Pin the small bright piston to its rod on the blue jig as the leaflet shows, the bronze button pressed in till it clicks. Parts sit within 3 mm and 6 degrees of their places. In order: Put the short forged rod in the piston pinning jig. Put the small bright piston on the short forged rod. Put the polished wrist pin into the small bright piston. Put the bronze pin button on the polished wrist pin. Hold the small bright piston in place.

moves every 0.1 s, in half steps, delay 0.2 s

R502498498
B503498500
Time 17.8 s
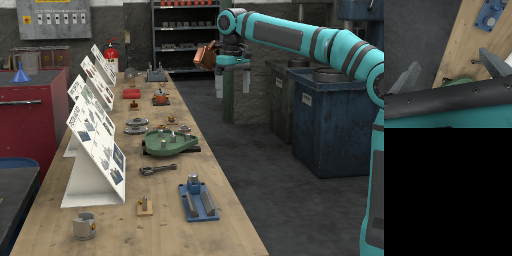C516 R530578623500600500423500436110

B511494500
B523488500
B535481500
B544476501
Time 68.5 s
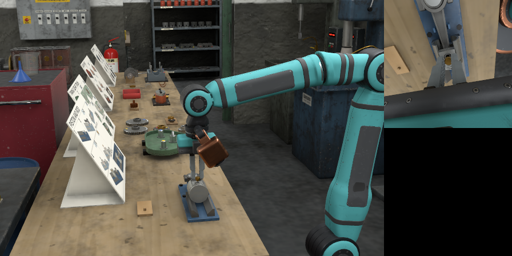C516 R500629571500600501599500513013

R500512500
R502510500
R502508500
R502506500
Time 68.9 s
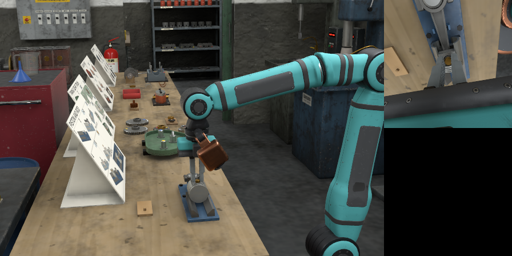C516 R500632571500600501599500513013

R502506500
R502510500
R502512500
R502514500
hold
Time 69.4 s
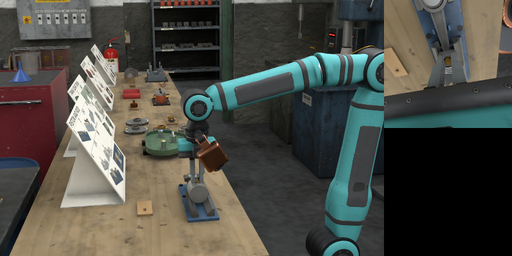C516 R500633571500600500599500513013

R502514500500498500500
hold
hold
hold
R502508500
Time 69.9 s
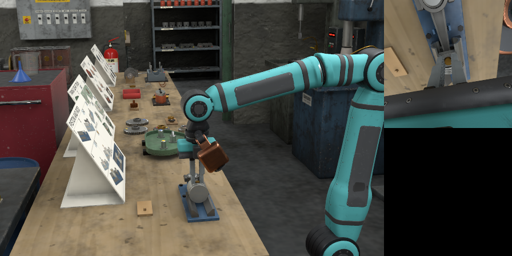C516 R500633571500600500599500514013

R502504500
R502498500
R502494500
hold
hold
R504494497
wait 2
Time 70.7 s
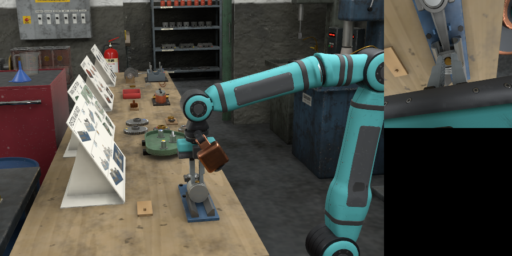C516 R499633571500600500599500514013

R502496500500500500522
hold
hold
hold
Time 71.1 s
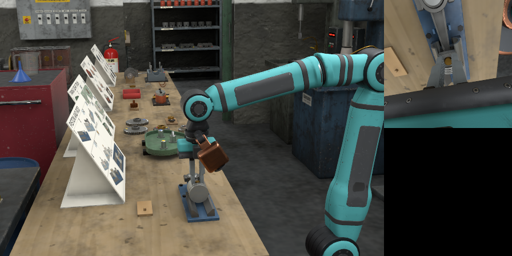C516 R500633571500600501599500514026

R504494499
R504488499
R504476499
R502460500
R502444500
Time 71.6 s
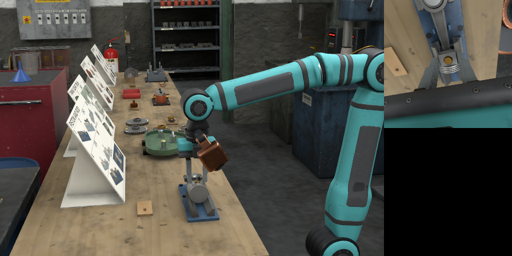C516 R500632571500600500599500514035

R502426500
R502416500
R502410500
R502414500
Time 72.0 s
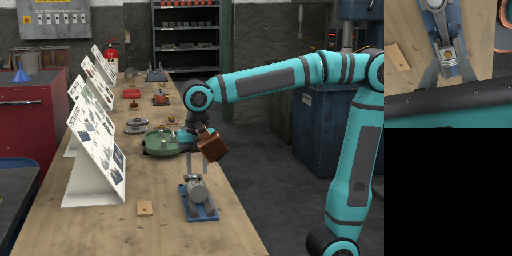C516 R500623571500600500599500514035

R502424500
R502440500
R502458500
R502474500
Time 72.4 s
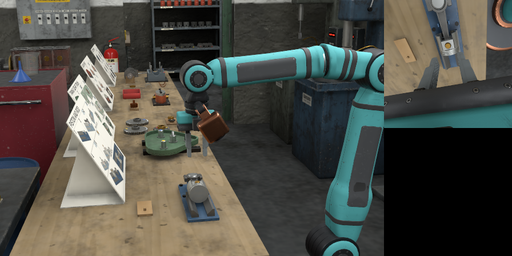C516 R500609571500600500599500514035

R504486499
hold
hold
hold
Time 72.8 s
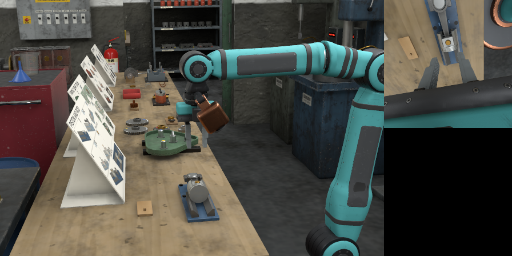C516 R500605571500600500599500514035

hold
hold
hold
hold
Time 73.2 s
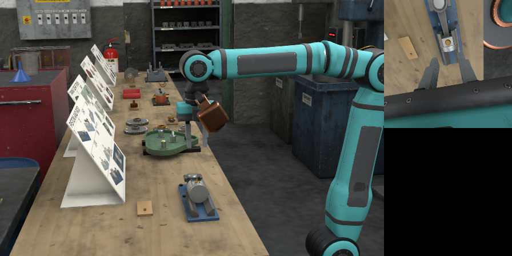C516 R500605571500600500599500514035

hold
hold
hold
hold
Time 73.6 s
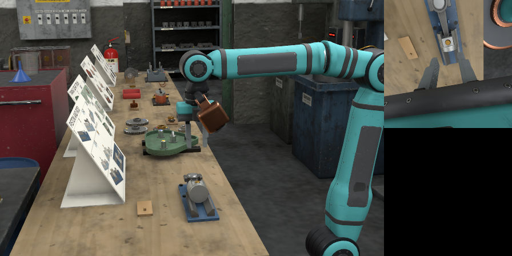C516 R500605571500600500599500514035

done
